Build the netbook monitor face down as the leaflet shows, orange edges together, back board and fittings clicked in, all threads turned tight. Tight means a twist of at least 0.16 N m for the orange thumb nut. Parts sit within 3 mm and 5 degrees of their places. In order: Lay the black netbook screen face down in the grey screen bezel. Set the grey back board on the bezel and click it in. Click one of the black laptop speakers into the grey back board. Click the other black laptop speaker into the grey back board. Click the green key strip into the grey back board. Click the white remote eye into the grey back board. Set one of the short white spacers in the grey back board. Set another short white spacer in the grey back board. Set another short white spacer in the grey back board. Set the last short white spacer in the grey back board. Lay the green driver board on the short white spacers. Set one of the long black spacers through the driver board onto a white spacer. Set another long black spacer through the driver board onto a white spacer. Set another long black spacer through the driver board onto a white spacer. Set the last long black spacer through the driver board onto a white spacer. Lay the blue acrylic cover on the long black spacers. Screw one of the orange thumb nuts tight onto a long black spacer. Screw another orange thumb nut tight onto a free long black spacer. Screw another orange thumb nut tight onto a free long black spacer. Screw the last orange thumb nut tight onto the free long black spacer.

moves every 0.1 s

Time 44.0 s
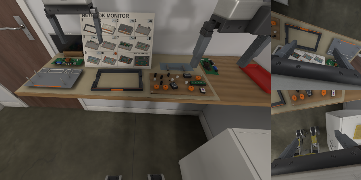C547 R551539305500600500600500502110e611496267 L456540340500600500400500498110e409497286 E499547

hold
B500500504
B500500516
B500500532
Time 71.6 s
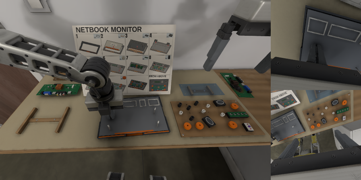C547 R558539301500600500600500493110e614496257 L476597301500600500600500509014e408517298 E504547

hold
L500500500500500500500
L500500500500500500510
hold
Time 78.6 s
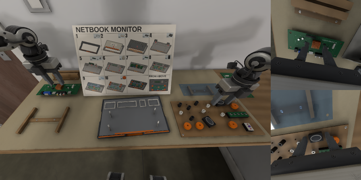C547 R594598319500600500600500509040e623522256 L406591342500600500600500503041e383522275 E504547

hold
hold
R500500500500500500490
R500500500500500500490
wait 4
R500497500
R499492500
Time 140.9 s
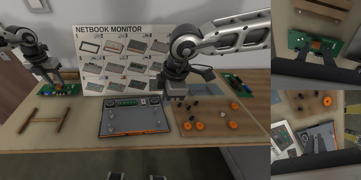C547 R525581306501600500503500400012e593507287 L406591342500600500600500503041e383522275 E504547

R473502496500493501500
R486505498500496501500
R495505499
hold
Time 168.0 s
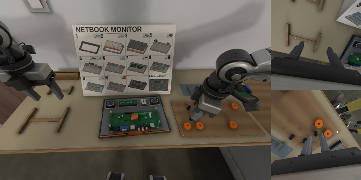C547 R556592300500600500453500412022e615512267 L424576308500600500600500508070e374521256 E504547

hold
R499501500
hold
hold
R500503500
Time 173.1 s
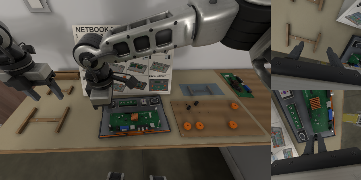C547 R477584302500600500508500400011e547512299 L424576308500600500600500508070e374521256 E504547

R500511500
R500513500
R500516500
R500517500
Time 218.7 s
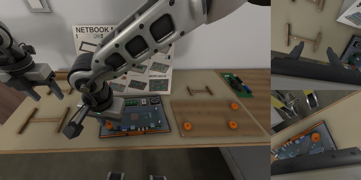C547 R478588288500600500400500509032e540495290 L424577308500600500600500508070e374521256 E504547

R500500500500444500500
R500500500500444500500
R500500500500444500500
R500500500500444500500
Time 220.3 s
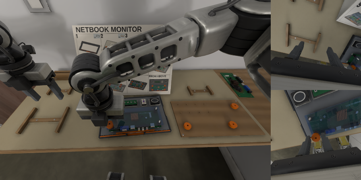C547 R478588288500600500599500511032e548515300 L424576308500600500600500508070e374521256 E504547

R500501500500444499500
R500500500500444499500
R500500500500444500500e502504501
R500500500500450500500
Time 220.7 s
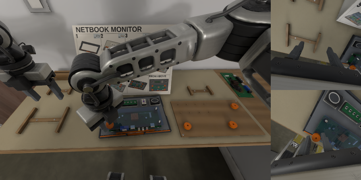C547 R478588288500600500558500581032e548518300 L424576308500600500600500508070e374521256 E504547

R500500500500459500500
R500500500500472500468
R500500500500487500500
hold
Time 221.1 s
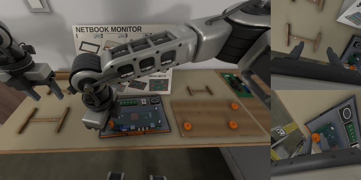C547 R478588288500600500519500598024e548519300 L424576308500600500600500508070e374521256 E504547

hold
R500500500500508500500
R500500500500520500500
R500500500500534500500
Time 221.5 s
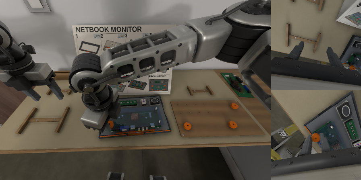C547 R478588288500600500532500595024e548519300 L424576308500600500600500508070e374521256 E504547

R500500500500547500500
R500500500500554500500e497491498
R500500500500556500500
R500500500500556500500
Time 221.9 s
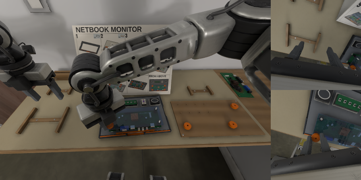C547 R478588288500600500588500547024e548516300 L424576308500600500600500508070e374521256 E504547

R500500500500556500500
R500500500500556500500
R500500500500556500500
R500500500500556500500e497489497
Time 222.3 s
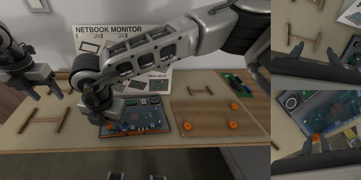C547 R478588288500600500594500466024e547513299 L424576308500600500600500508070e374521256 E504547

R500500500500556500500
R500500500500556500500
R500500500500556500500
R500500500500556500500
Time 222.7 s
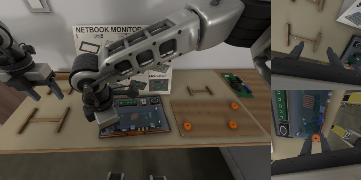C547 R478588288500600500538500408024e546509298 L424577308500600500600500508070e374521256 E504547

R500500500500557500500
R500500500500557500500e495486494
R500500500500556500500
R500500500500556500500
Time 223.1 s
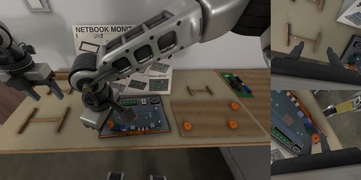C547 R478588288500600500457500410024e544504296 L424576308500600500600500508070e374521256 E504547

R500500500500556500500
R500500500500556500500
R500500500500556500500
R500500500500556500500
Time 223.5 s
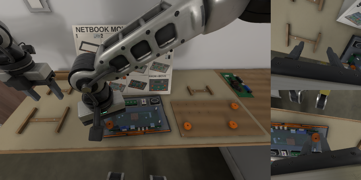C547 R478588288500600500404500472024e542498293 L424576308500600500600500508070e374521256 E504547

R500500500500556500500
R500500500500556500500
R500500500500556500500
R500500500500551500500
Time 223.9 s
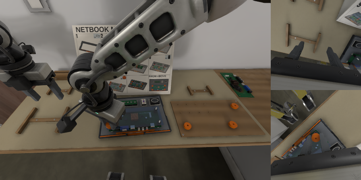C547 R478588288500600500415500552024e538492289 L424576308500600500600500508070e374521256 E504547

R500500500500541500500
R500499500500527500500
R500499500500513500500
hold
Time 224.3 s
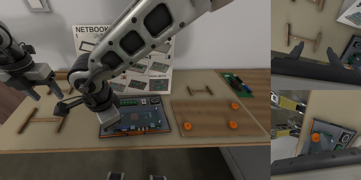C547 R478588288500600500444500583024e536489286 L424576308500600500600500508070e374521256 E504547

hold
R500499500500499500510
R500499500500499500508
hold
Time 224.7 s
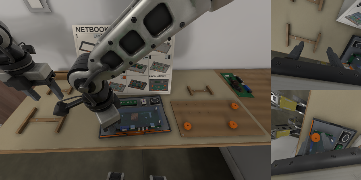C547 R478588288500600500444500583032e536489286 L424576308500600500600500508070e374521256 E504547

R500500500
R500501500500498500500
R500501500500487500500
R500500500500473500500
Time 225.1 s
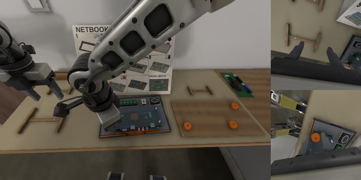C547 R478588288500600500438500578032e536490286 L424576308500600500600500508070e374521256 E504547

R500500500500459500500
R500500500500449500500
R500500500500445500500
R500500500501444500500
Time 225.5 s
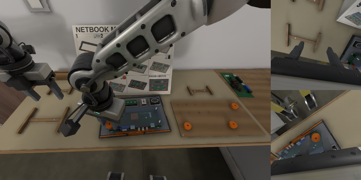C547 R478588288500600500402500519032e540495291 L424576308500600500600500508070e374521256 E504547

R500500500501444500500
R500500500500444500500e505512507
R500500500500444500500
R500500500500444500500
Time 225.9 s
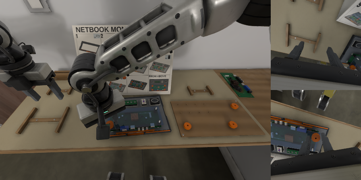C547 R478588288500600500420500440032e543501294 L424576308500600500600500508070e374521256 E504547

R500500500500444500500
R500500500500444500500
R500500500500444500500
R500500500500444500500
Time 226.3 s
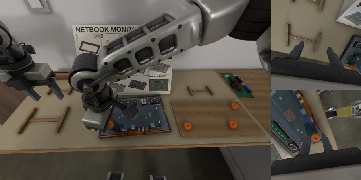C547 R478588288500600500491500400032e545507297 L424576308500600500600500508070e374521256 E504547

R500500500500445500500
R500500500500444500500e501507502
R500500500500444500500
R499500500500444500500
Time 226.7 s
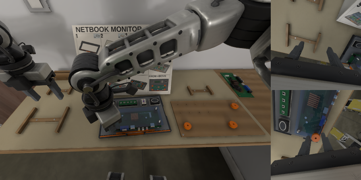C547 R478587288500600500568500426032e547511298 L424576308500600500600500508070e374521256 E504547

R500500500500444500500
R500500500500444500500
R500500500500444500500
R500501500500444500500e500504501
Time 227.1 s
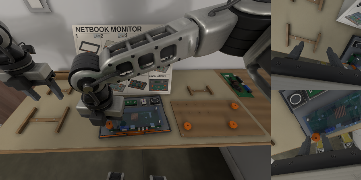C547 R478587288500600500600500501032e548515300 L424576308500600500600500508070e374521256 E504547

R500501500500444500500
R500500500500444500500
R500500500500444500500
R500500500500445500500
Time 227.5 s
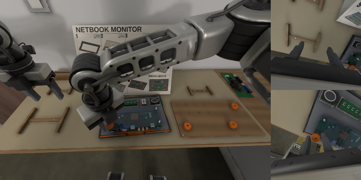C547 R478588288500600500567500575032e548518300 L424576308500600500600500508070e374521256 E504547

R500500500500454500500
R500500500500465500468
R500500500500480500500
hold
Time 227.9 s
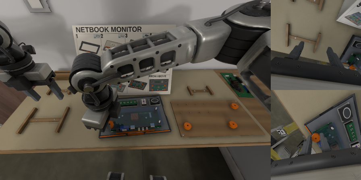C547 R478588288500600500520500598024e548520300 L424576308500600500600500508070e374521256 E504547

hold
R500500500500502500500
R500500500500514500500
R500500500500527500500
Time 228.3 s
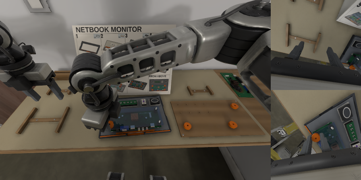C547 R478588288500600500527500596024e548520300 L424576308500600500600500508070e374521256 E504547

R500500500500541500500
R500500500500551500500e497491498
R500500500500555500500
R500500500500556500500
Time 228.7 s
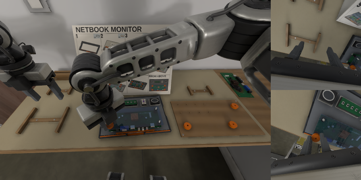C547 R478588289500600500583500556024e548517300 L424576308500600500600500508070e374521256 E504547

R500500500500556500500
R500500499500556500500
R500500499500556500500
R500500500500556500500
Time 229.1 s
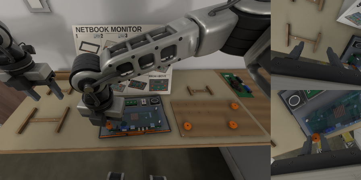C547 R478588288500600500597500476024e547514299 L424576308500600500600500508070e374521256 E504547

R500500500500556500500e497489497
R500500500500556500500
R499500500500556500500
R499500500500557500500
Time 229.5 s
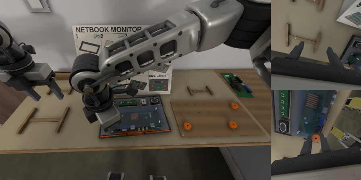C547 R478588288500600500548500412024e546510298 L424576308500600500600500508070e374521256 E504547

R499500500500557500500
R500500500500556500500
R500500500500556500500e496487495
R500500500500556500500
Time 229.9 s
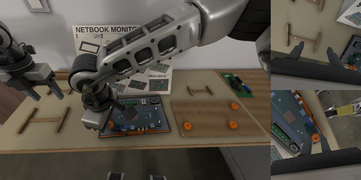C547 R478588288500600500467500406024e544506296 L424576308500600500600500508070e374521256 E504547

R500499500500556500500
R500499500500556500500
R500499500500556500500
R500499500500556500500e494484491
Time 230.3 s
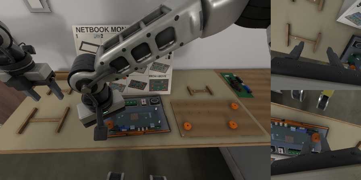C547 R478588288500600500408500461024e542500294 L424576308500600500600500508070e374521256 E504547

R500499500500556500500
R500499501500556500500
R500499500500556500500
R500499500500555500500
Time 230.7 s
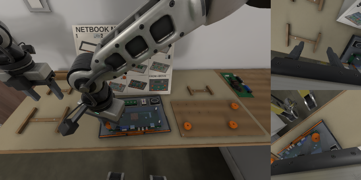C547 R478588288500600500410500543024e539494290 L424576308500600500600500508070e374521256 E504547

R501499500501546500500
R501499500501535500500
R500499500500520500500
hold
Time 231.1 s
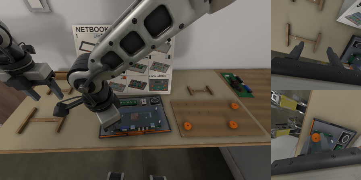C547 R478588288500600500444500583024e536490286 L424576308500600500600500508070e374521256 E504547

hold
R500499500500500500510
R500499500500500500507
hold
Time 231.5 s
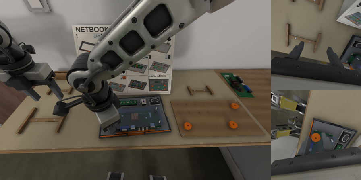C547 R478587288500600500444500583032e536489286 L424576308500600500600500508070e374521256 E504547

hold
R500500500500498500500
R500500500500487500500
R500501500500475500500
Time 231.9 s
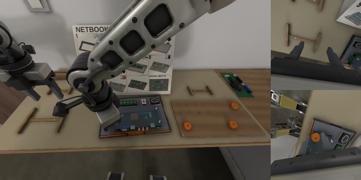C547 R478587288500600500438500578031e537490287 L424576308500600500600500508070e374521256 E504547

R500501500500462500500
R500500500500453500500
R500500500500449500500
R500500500500448500500
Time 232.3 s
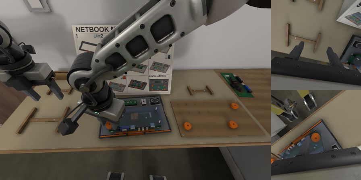C547 R478588288500600500403500525031e540495291 L424576308500600500600500508070e374521256 E504547

R500500500500448500500
R500500500500448500500
R500500500500448500500
R500500500500448501500
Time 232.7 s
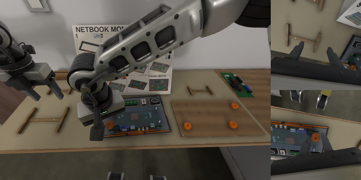C547 R478588288500600500414500450031e543501295 L424576308500600500600500508070e374521256 E504547

R500500500500448501500
R500500500500448500500e503508504
R500500500500448500500
R500500500500448500500
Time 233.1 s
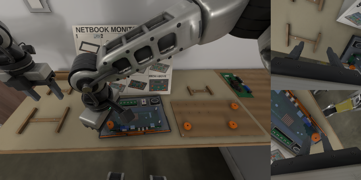C547 R478588288500600500474500404031e545506297 L424576308500600500600500508070e374521256 E504547

R500500500500449500500
R500500500500449500500
R500500500500448500500
R500500500500448500500
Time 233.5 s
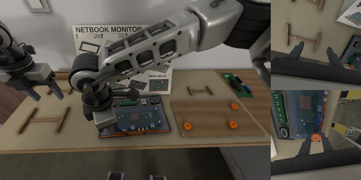C547 R478588288500600500548500412031e546511298 L424577308500600500600500508070e374521256 E504547

R500500500500448500500
R500500500500448500500e501504501
R500500500500448500500
R500500500500448500500
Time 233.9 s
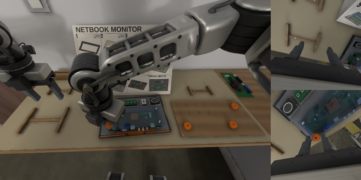C547 R478588288500600500596500471031e547514299 L424576308500600500600500508070e374521256 E504547

R500500500500448500500
R500500500500449500500
R500501500500457500500
R500500500500468500500
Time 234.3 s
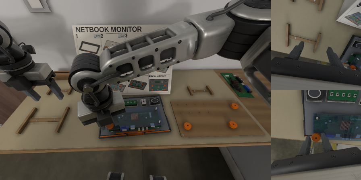C547 R478588288500600500591500542031e548517300 L424576308500600500600500508070e374521256 E504547

R500500500500482500500
hold
hold
R500500500500500500468
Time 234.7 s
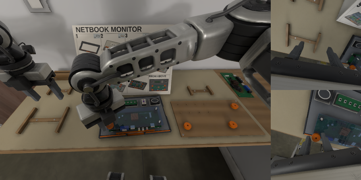C547 R478588288500600500583500556031e548518300 L424576308500600500600500508070e374521256 E504547

hold
R500500500
hold
R500500500500502500500
R500503500500508500500
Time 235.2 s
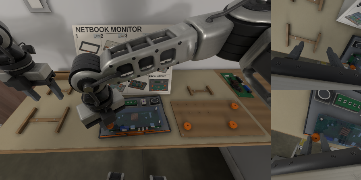C547 R478588288500600500583500555024e548518300 L424576308500600500600500508070e374521256 E504547

R500505500500515500500
R500506500500522500500
R500506500500528500500
R500506500500538500500e498495499
